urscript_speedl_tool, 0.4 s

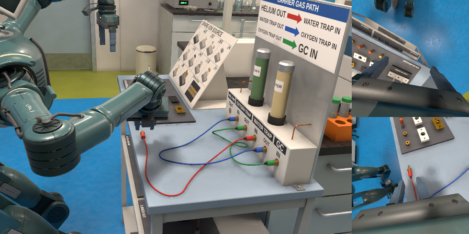R -67 447 928, -10 79 61, 99 0 17, 31. L -251 323 1377, 0 100 0, -49 0 87, 110. Base. Camera 512, 2 41 91, 100 -5 0

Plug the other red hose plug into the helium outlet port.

speedl(in_tool([0.001, -0.001, 0.042, 0.00, 0.00, -0.02]), a=5) # right
rq_move(183) # right
speedl(in_tool([0.000, 0.000, 0.000, 0.00, 0.00, 0.00]), a=5) # left
rq_move(0) # left
set_base([0.000, 0.000, 0.000])
